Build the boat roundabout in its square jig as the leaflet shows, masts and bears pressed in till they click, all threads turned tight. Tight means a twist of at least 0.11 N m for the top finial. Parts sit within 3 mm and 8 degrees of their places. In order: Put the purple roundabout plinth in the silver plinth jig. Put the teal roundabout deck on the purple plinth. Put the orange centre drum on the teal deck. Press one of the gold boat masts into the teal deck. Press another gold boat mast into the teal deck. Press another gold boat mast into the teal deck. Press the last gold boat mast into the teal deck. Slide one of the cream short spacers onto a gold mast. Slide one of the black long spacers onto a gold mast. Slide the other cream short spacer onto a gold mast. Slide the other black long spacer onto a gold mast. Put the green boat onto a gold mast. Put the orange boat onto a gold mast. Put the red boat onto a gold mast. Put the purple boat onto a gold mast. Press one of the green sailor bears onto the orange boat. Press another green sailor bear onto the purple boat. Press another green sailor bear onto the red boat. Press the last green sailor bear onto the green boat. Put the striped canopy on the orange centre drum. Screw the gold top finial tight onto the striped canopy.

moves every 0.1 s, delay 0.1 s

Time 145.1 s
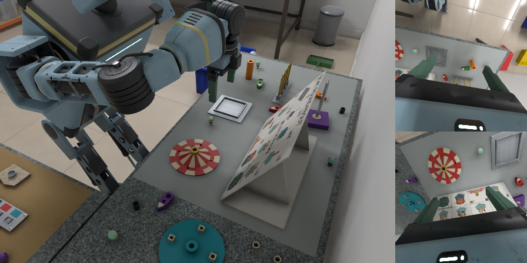C541 R518625440501600500549499587110e462588388 L518611545500600499549501587110e471562606

hold
R500496500 L500497500e502501502
R500488500e500495502 L499489500e505500505
R500479500500500499500e499490503 L499480501499500499500e507495506
R500475500e498484504 L500476501e507488506
R500478501e497480505 L500478500e508484504
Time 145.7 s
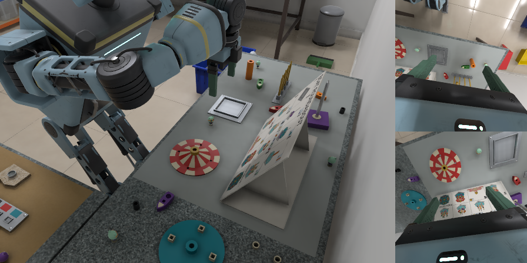C541 R518619440502600500549499587110e462585389 L518605546501600498549501587110e472562608

R500487500e497485505 L500486499e509487503
R500497500500500501500e499496503 L501495499501500501500e509495501
R500503500 Le506501499
L501501500
R500497500
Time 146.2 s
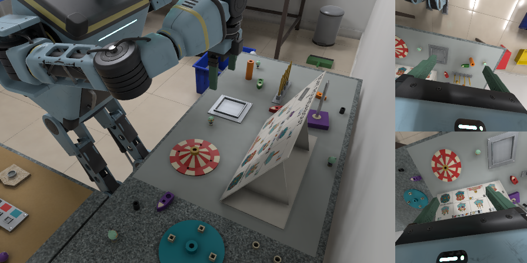C541 R518615440501600500549500587110e461580391 L518600545500600499549501587110e476557609

hold
hold
L501500500
L503501500499499499500
L506502499498499498500
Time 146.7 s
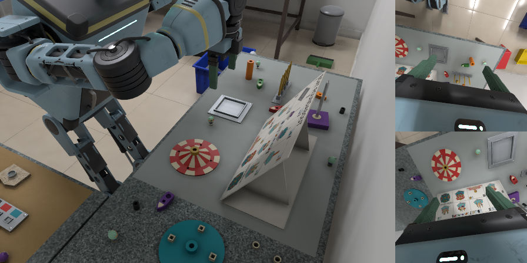C541 R518614440501600500549499587110e461580391 L519600545500600499549501587110e476557609

L509503499498498496500
L513504499497497495500
L517504498496497494500
L520504497494496492500
L524505496493496491500e504516505
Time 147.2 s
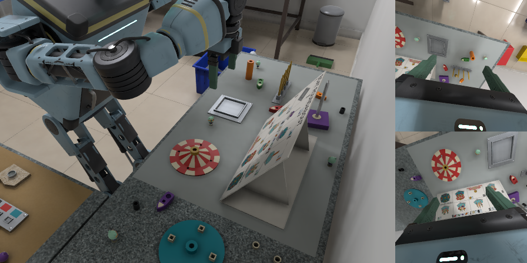C541 R518614440501600500549499587110e461580391 L525602544509599493545502589110e477560610

L527506496493495490500e506518505
L530506495492495488500e506518504
L533504493492495487500e507518504
L535503491491496486500e508519503
L537502489490496485500e508521503
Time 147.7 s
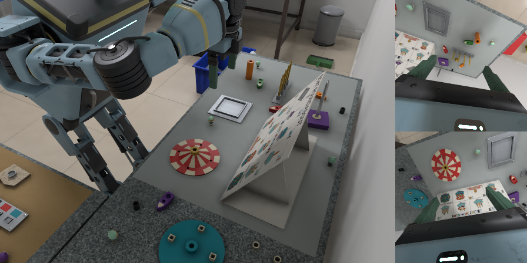C541 R518614440501600500549499587110e461580391 L541604541530593481537507592110e480569613

L538500487489496484500e509522502
L539498485489497484500e512522500
L539495481489499483500e514522498
L538492477489500481500e515521496
L536489472488501480500e517522494
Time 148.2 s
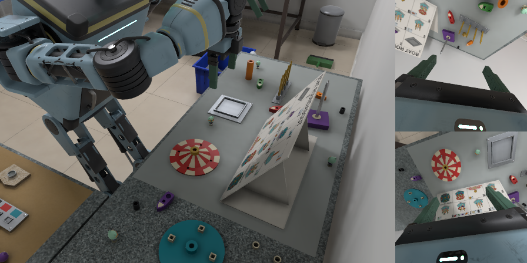C541 R518614440501600500549499587110e461580391 L562603533557575466536515592110e486581613

L533484467488503480500e519520492
L529480463489506479500e520518489
L525477459490508477500e521518487
L519472455490511476500e522516486
L512467451492514474500e522511484
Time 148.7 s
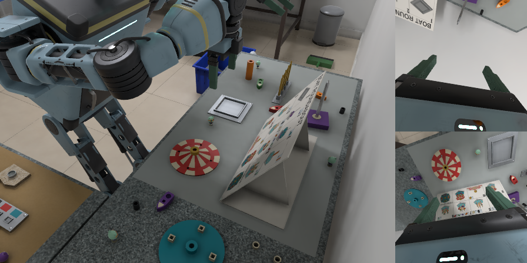C541 R518614440501600500549499587110e461580391 L578593514575539447551516584110e497592607

L505463449495516471500e522505483
L498461449498517467500e521503482
L490459449501519464500e521501480
L483462452505520462500e518497482
L476468457508520460500e515496484
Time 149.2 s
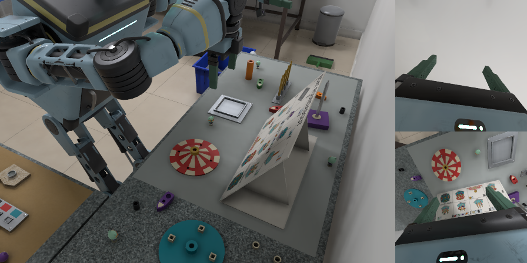C541 R518614440501600500549499587110e461580391 L578573487563495423575481563110e509595598

L471475461510519458500e514494484
L469485464511518458500
L467493468513518458500
L466502472514518458500
L467512477516518459500
